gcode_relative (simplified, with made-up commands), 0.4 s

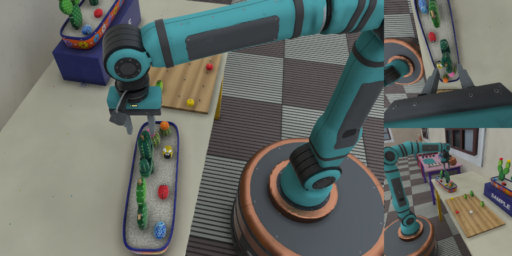R 582 206 984, 0 1 -100, 99 17 0, 43. Camera 375 655 1583, 11 -61 -78, -98 -18 0

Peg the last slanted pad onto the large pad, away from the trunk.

G91 G1 X32.9 Y-80.6 Z-13.7 A0.1 B0.1 C-2.2 S42.6
